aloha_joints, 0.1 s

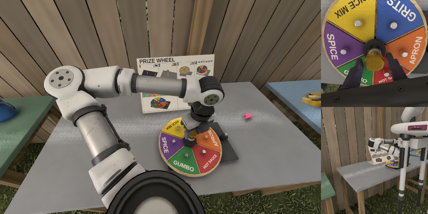R joints -41 107 76 139 69 86 61, 494 -160 112, 0 1 -100, 33 -94 -1, 47. Torso joints 576. Base. Camera 249 -7 548, 68 -6 -73, -9 -100 0
[-0.719, 1.868, 1.333, 2.432, 1.200, 1.501, 1.069, 0.43, 0.576, 0.000, 0.000, 0.000]

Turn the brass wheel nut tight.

[-0.726, 1.891, 1.344, 2.431, 1.189, 1.476, 0.583, 0.43, 0.577, 0.000, 0.000, 0.000]
